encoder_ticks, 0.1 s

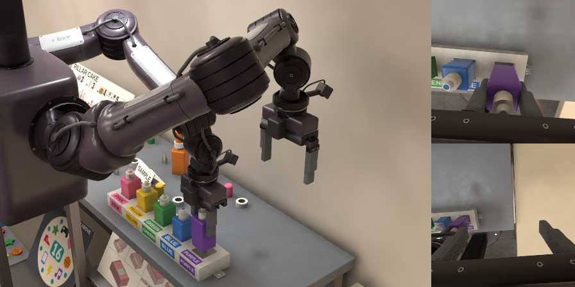R joints 146 50 -138 104 -82 32 131, 464 -320 308, 0 0 -100, 0 -100 0, 110. L joints 103 -17 -113 81 -65 16 9, 382 -149 106, 0 0 -100, -1 -100 0, 41. Torso joints 804. Base. Camera -328 -1072 920, 56 69 -46, 78 -63 0
3713,2613,476,3227,1114,2407,3542,110,3220,1853,757,2971,1313,2232,2150,41,804,0,0,2048

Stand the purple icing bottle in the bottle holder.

3712,2613,475,3225,1115,2407,3541,110,3218,1851,755,2968,1314,2232,2149,36,804,0,0,2048
